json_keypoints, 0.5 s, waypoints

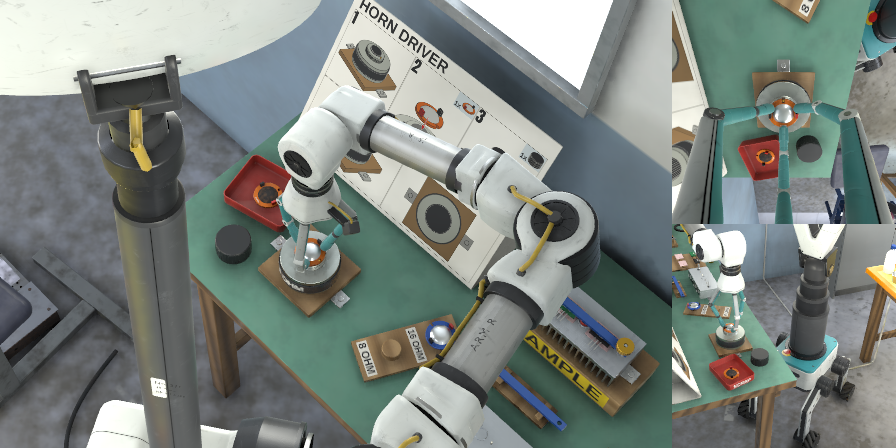R 530 -47 79, 0 1 -100, -43 90 0, 35, tips 0 -24 198, 20 12 199, -21 12 199. Camera -304 -195 1630, 50 6 -87, 19 -98 3
{"arm": {"points": [529.9, -47.5, 198.7, 542.3, -71.6, 78.6, 518.5, -22.2, 78.8], "thumb": [0.0, -23.7, 198.4], "index": [20.3, 11.9, 198.8], "middle": [-21.2, 11.7, 198.7]}}

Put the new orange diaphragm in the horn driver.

{"arm": {"points": [529.7, -47.3, 196.5, 552.8, -93.6, 76.3, 507.6, 0.4, 76.7], "thumb": [0.0, -51.2, 199.2], "index": [45.3, 25.6, 199.5], "middle": [-44.3, 25.4, 199.5]}}
